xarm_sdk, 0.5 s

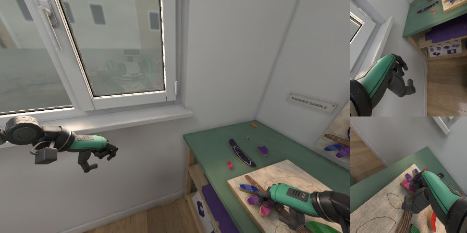R 359 -303 828, 0 0 -100, 79 62 0, 16, tips 17 25 106, 17 68 106, 6 43 74, -10 40 66, -21 39 59. L 437 270 945, -1 0 -100, -77 64 1, 17, tips 17 -25 106, 17 -69 108, 6 -43 74, -10 -40 66, -21 -39 60. Base. Camera 166 4 1289, 88 3 -48, 4 -100 -1
right.set_servo_cartesian([359.0, -303.0, 828.2, 179.7, 0.0, 128.1])
right.set_gripper_position(138)
right.move_thumb(17.3, 25.0, 106.0)
right.move_index(17.3, 67.9, 106.2)
right.move_middle(6.2, 43.3, 74.2)
right.move_ring(-9.7, 40.3, 66.2)
right.move_little(-21.1, 39.2, 59.4)
left.set_servo_cartesian([436.8, 270.2, 945.2, 179.6, -0.3, -129.9])
left.set_gripper_position(150)
left.move_thumb(16.9, -24.5, 106.4)
left.move_index(16.9, -69.4, 107.6)
left.move_middle(6.3, -43.5, 74.1)
left.move_ring(-9.9, -40.3, 66.0)
left.move_little(-20.9, -38.7, 59.6)
base.move(0.0, 0.0, 0.0)

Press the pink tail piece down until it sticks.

right.set_servo_cartesian([356.5, -311.8, 857.0, 180.3, -0.2, 140.0])
right.set_gripper_position(160)
right.move_thumb(17.3, 24.0, 106.0)
right.move_index(17.0, 70.2, 108.5)
right.move_middle(6.2, 43.3, 73.7)
right.move_ring(-9.7, 39.7, 65.7)
right.move_little(-21.3, 39.7, 59.0)
left.set_servo_cartesian([437.4, 269.9, 945.2, 179.5, -0.3, -129.9])
left.set_gripper_position(149)
left.move_thumb(16.8, -24.6, 106.3)
left.move_index(16.6, -70.0, 108.3)
left.move_middle(6.3, -43.5, 74.2)
left.move_little(-21.4, -39.0, 58.9)
